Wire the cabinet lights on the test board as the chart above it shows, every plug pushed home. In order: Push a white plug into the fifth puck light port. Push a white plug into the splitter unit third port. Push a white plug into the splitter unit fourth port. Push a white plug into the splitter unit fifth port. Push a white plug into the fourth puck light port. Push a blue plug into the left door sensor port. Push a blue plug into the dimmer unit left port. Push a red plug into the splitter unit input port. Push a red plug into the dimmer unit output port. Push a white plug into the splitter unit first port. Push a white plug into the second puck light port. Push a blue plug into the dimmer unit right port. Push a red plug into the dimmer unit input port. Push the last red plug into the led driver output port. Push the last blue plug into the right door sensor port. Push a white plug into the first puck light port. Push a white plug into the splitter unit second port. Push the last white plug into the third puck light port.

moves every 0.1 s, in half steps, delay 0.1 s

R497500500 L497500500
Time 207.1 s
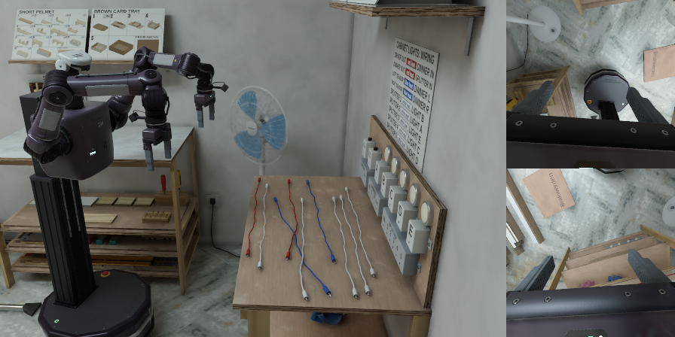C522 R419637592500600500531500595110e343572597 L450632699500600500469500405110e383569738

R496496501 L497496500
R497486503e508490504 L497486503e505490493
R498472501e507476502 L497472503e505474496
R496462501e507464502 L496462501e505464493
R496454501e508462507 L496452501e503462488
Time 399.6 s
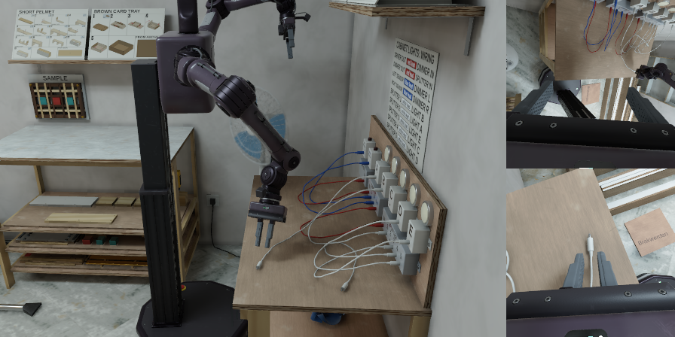C522 R503684535481584449406500534020e484568536 L541563724508587451496451413110e461518774

hold
R496520488e494518499
R491542476e488530497
R486544473e489528499
R488536476
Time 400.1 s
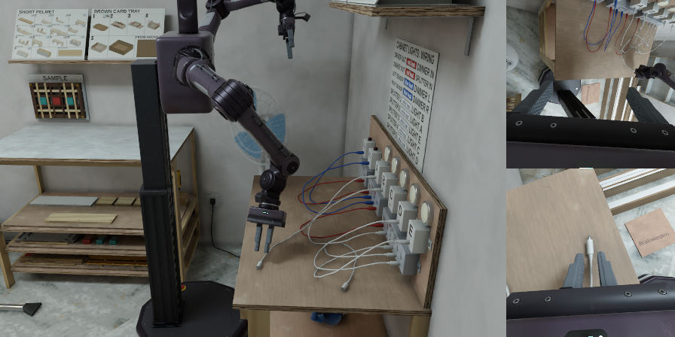C522 R502689532481584449406500534020e482572536 L541563725508587451496451413110e461518774

R492528483
R494518489
R496508495
hold
hold
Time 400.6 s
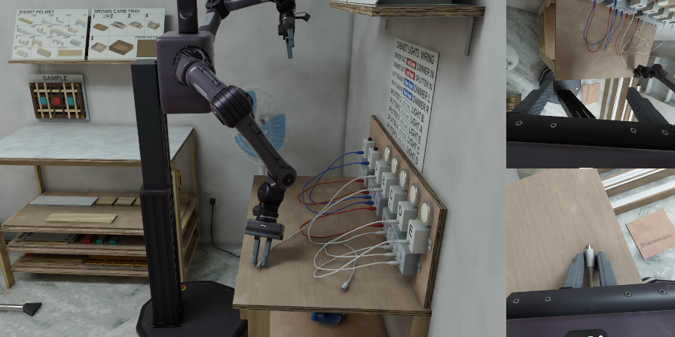C522 R500696528481584449406500534020e481575536 L541563724508587451495451413110e461518774

hold
R497502500500500500480
hold
hold
hold
hold
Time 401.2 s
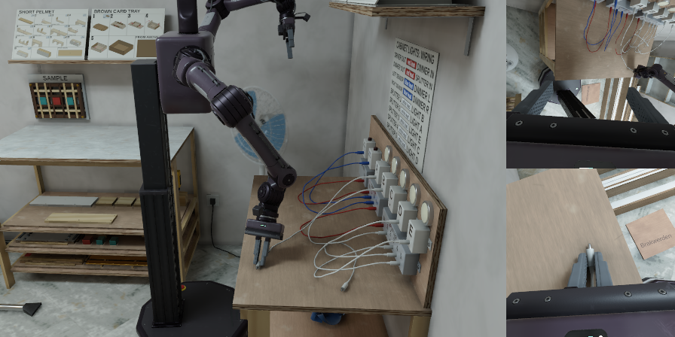C522 R500696528481584449406500534011e481575536 L541563725508587451496451413110e461518774

hold
R498498501
R499476506
R503450510500498500500
R510424512500492500500
R517406512498482501500
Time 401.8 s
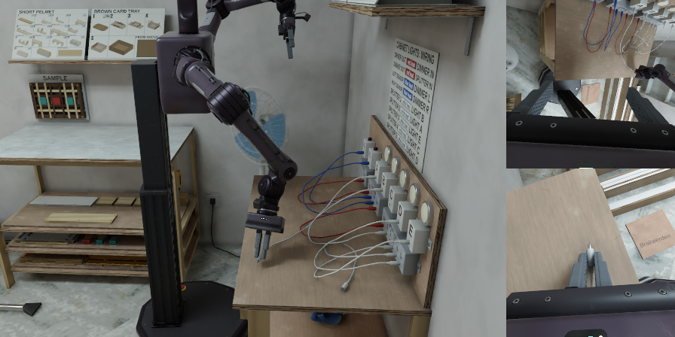C522 R501688529482584449405500532010e479573535 L541563724508587451496451413110e461518774

R529396510498466501500
R541394506497454503500
R558404505497450503500
R573416505497450503500
R590430507498450504500
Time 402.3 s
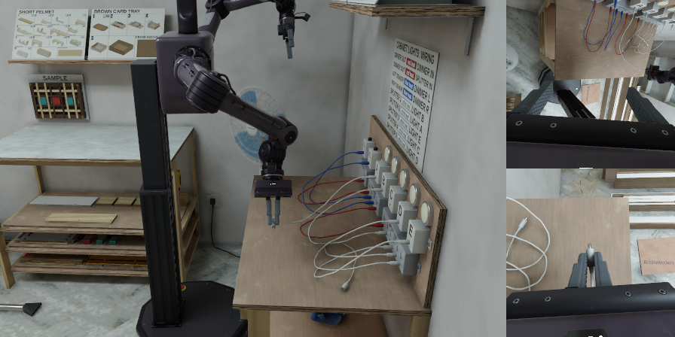C522 R513661532502583445400499495010e467564529 L541563724508587451495451413110e461518774

R602442508497448503500
R606450510497448503500e517486502
R610452512497448503500e522484505
R611458511498448501500
R610470512498448501500
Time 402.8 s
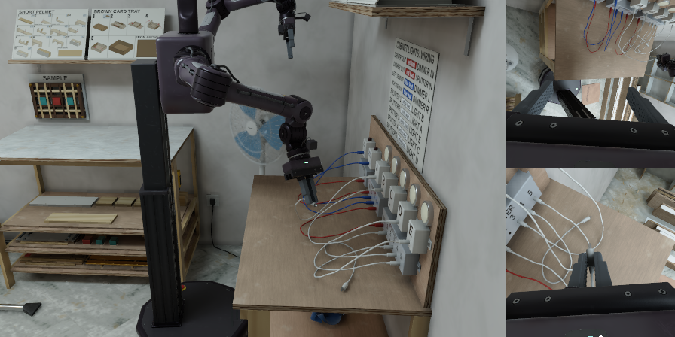C522 R543646534525582449415494448010e469560529 L541563724508587451496451413110e461518774

R612482512498448501500
R611496514498448501500
R602516513498448501500
R590538513498448501500e541504519
R572564509498448501500e541510519
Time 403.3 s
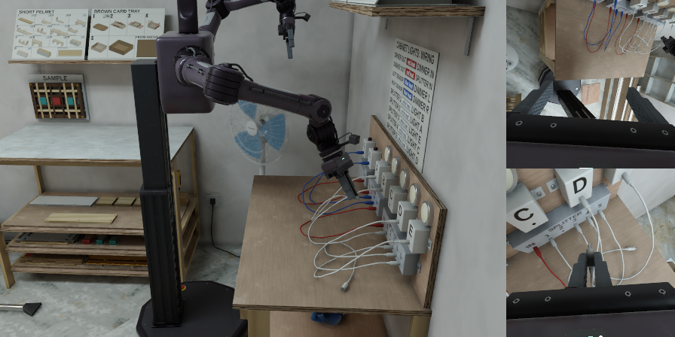C522 R573646537544583465449491414010e477559532 L541563724508587451496451413110e461518774

R555584507500450500500e540520522
R541598506500454500500
R532600505500460500500
R524588501500474500500
R517570496
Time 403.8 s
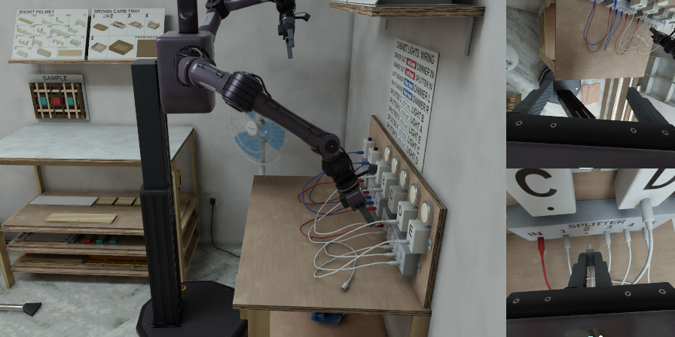C522 R588671539553583486490490401010e489566539 L541563724508587451496451413110e461518774

R512552496
R507538497
R502520499
R497506500500500500500
hold
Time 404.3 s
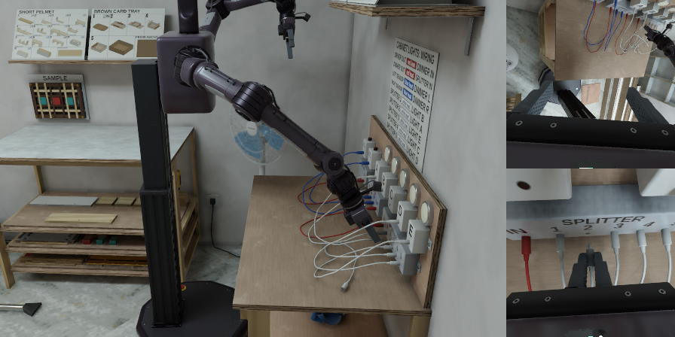C522 R591682538554583487491490401010e495574546 L541563724508587451496451413110e461518774

R496498501
hold
hold
R511496501
R522496502
R520498502
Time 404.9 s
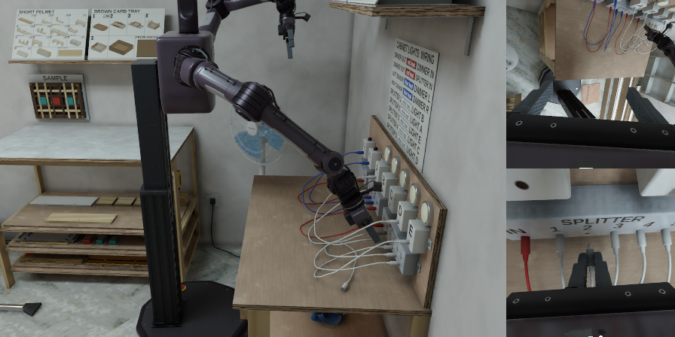C522 R592682538554583487492490401010e496574546 L541563724508587451495451413110e461518774

R513498500
R513496500
R514494499
R519494498
R524494498
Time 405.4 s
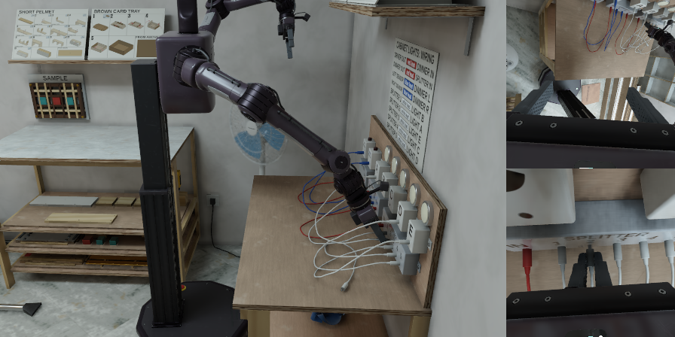C522 R596682538553584487492490401010e500576550 L541563724508587451495451413110e461518774

R523494497
hold
R504494499
R496496498
R494496499
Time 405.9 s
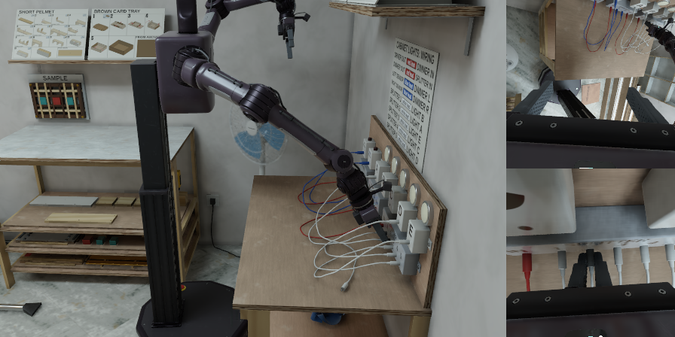C522 R598682538552584487492490401010e501577552 L541563724508587451495451413110e461518774

hold
hold
hold
R496496501500500500533
hold
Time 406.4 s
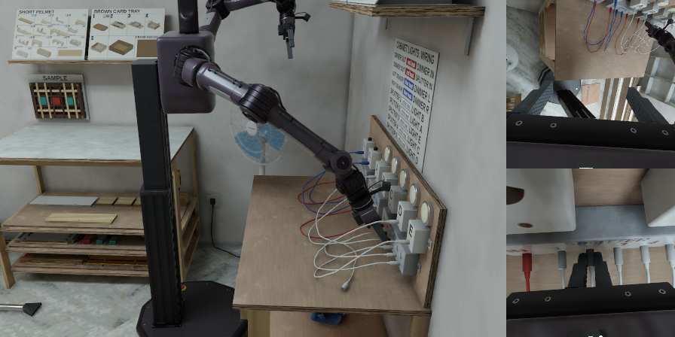C522 R598682538553584487492490401010e500577551 L541563724508587451496451413110e461518774

hold
R496496501499500498500
hold
hold
hold
hold
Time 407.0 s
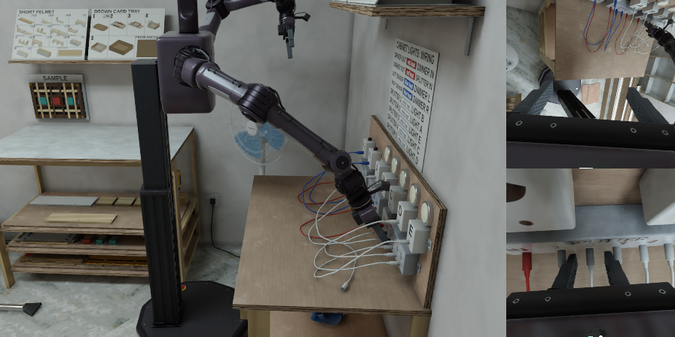C522 R597681538554583487492490401044e500576550 L541563724508587451495451413110e460518774

R496494501
R483476504
R469452507500502500500
R463426499502514499500
R461408490502528499500
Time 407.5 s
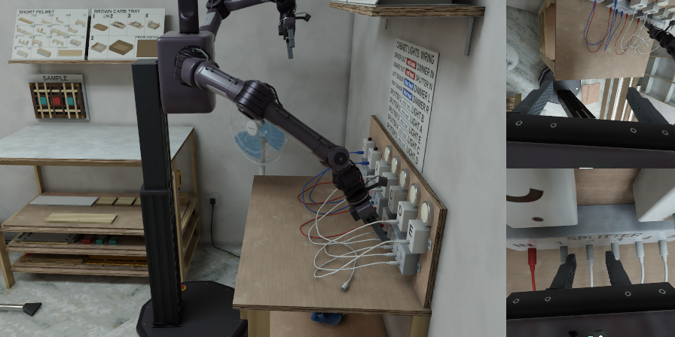C522 R594676538554583486491489401043e496572546 L541563724508587451496451413110e461518774

R464398480503540497500e465454469
R466396473503548497500e475456479
R460410463503552497500e478470485
R453428453503554497500
R441454442503554497500
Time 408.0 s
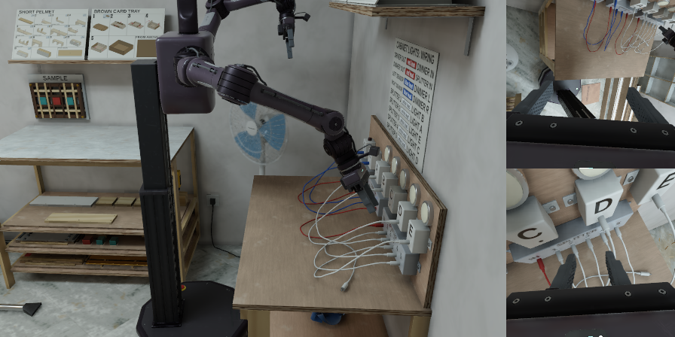C522 R584650532547582469454493411043e485560536 L541563724508587451495451413110e461518774

R432478437503554497500
R432510437503556497500
R437538443503554497500
R447568453503554497500
R458586464503554497500
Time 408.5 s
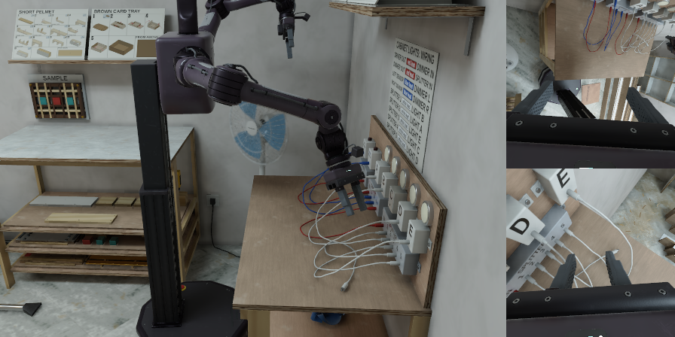C522 R567649516529583452416498445043e479561534 L541563724508587451495451413110e461518774

R465598472502552499500
R471598477502548499500
R479586483503532497500
R487572490502514499500
R491554492e528532532
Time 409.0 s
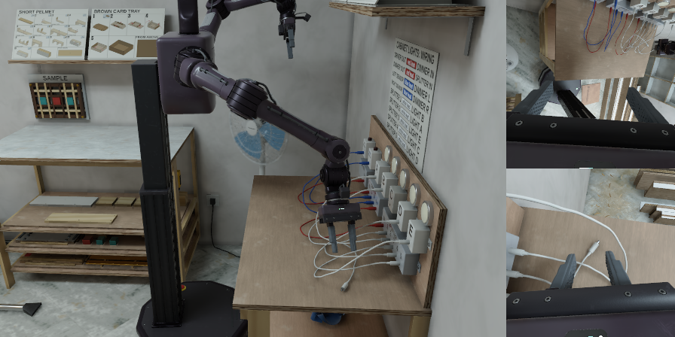C522 R559675507507584446401500487043e492573542 L541563724508587451496451413110e461518774

R496538495
R499518498
hold
R498498504
hold
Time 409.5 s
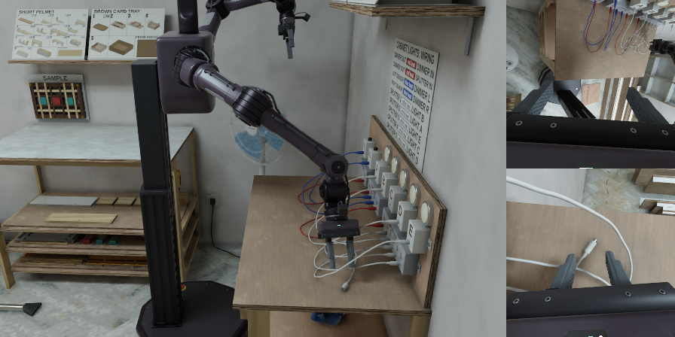C522 R558684506506584446401500489043e495578547 L541563724508587451496451413110e461518774

hold
hold
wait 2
R497496503
hold
hold
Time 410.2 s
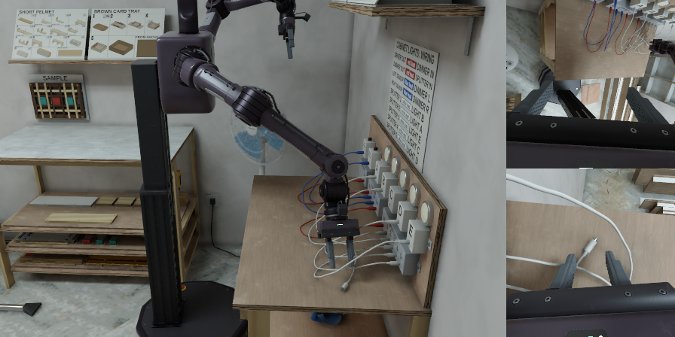C522 R558684506506584446401500489043e495578547 L541563724508587451496451413110e461518774

hold
R497518487
R500540474500498500500
R500542474500496500500
R500534477
R501526482
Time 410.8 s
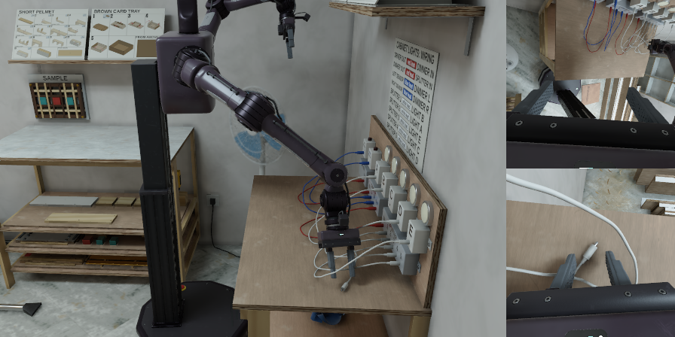C522 R558691502506584446401500487043e497584551 L541563724508587451496451413110e461518774

R500518490
R496508495
hold
hold
R497500500
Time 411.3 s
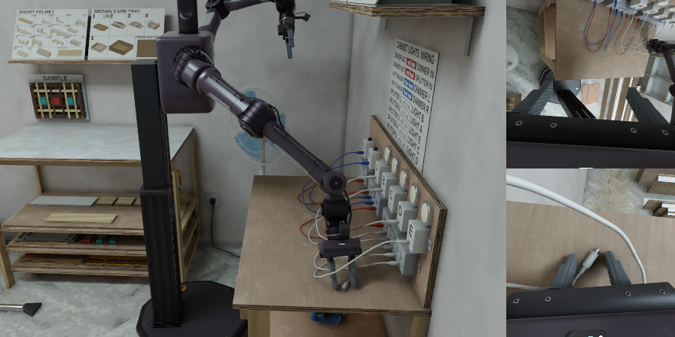C522 R559696499507584446401500487043e499590556 L541563725508587451495451413110e461518774

hold
R497500500500500500460
R497500500500500500460
R497500500500500500460
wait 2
R497500500499500498464
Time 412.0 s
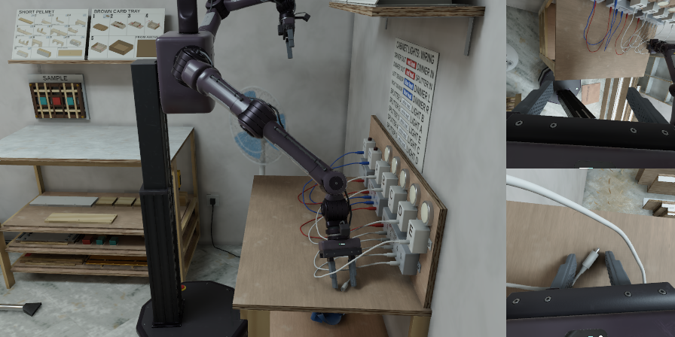C522 R559696499507584446401500487037e499590557 L541563725508587451495451413110e461518774

R492500499
hold
R493496501
R494474505
R496444511500498500500
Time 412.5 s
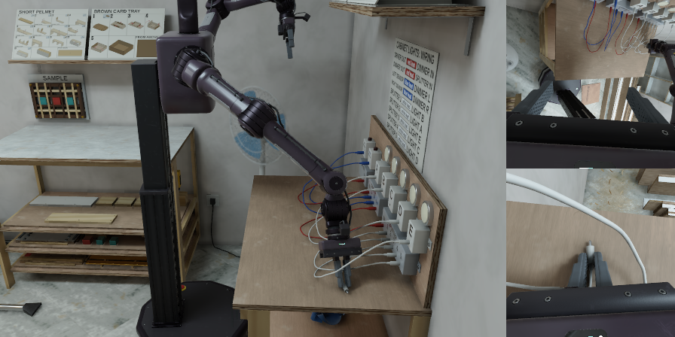C522 R559696499507584446401500487011e499589556 L541563724508587451495451413110e461518774

R501418520500490500500
R504400527500478500500
R509392531500462500500
R516390533500452500500
R520392535501448502500
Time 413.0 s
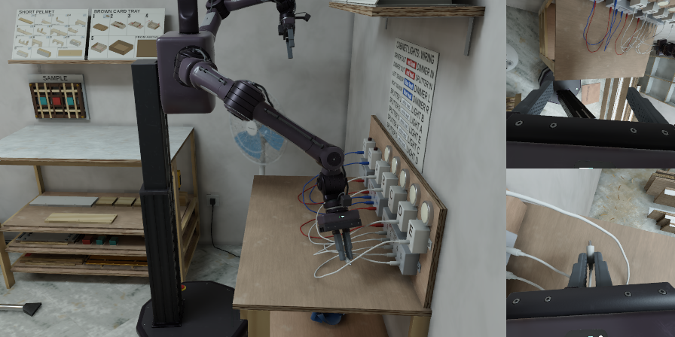C522 R560673505517584448405500470011e488570539 L541563724508587451495451413110e461518774

R524396537501446502500
R528408544500446500500
R534422555500446500500
R542444569500446500500e492484496
R548466582502446499500e510486502
